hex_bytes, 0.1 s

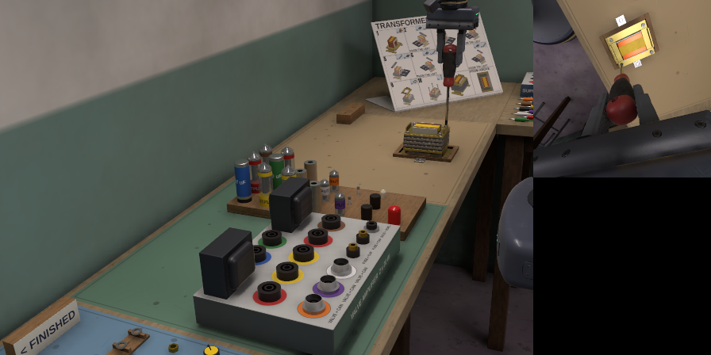R 426 292 1440, 0 100 3, -83 -1 56, 33. Base. Camera 1329, -2 37 93, 100 7 0

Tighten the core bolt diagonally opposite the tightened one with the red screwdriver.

80180680180C7F5AD7C97800800800
